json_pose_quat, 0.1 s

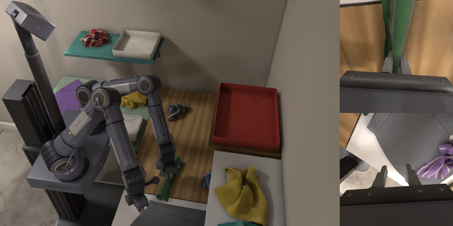R 420 -296 952, 0 0 -100, 67 -75 0, 41. L 496 -6 774, 5 -1 -100, -98 19 -5, 13. Base. Camera 681 -927 2154, -13 70 -70, 99 16 -2
{"right": {"position": [0.420, -0.296, 0.952], "rotation": [0.001, -0.934, -0.357, 0.000], "gripper": 0.041}, "left": {"position": [0.496, -0.006, 0.774], "rotation": [0.017, -0.637, 0.771, -0.017], "gripper": 0.013}, "base": [0.000, 0.000, 0.000]}

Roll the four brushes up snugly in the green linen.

{"left": {"position": [0.496, -0.006, 0.780], "rotation": [0.018, -0.636, 0.771, -0.018], "gripper": 0.007}}
